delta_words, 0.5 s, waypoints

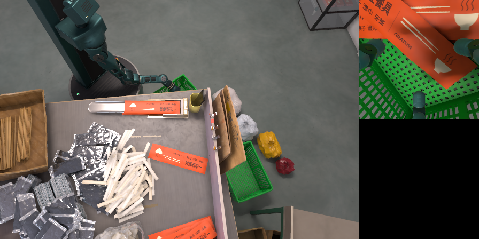R 78 1774 915, 29 94 -16, -83 33 45, 95, tips 0 -56 152, 49 28 152, -48 28 153. Camera 1862, 5 92 38, 100 -5 0

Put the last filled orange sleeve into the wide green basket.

R up 20 open 1t500500500i500501500m500500500
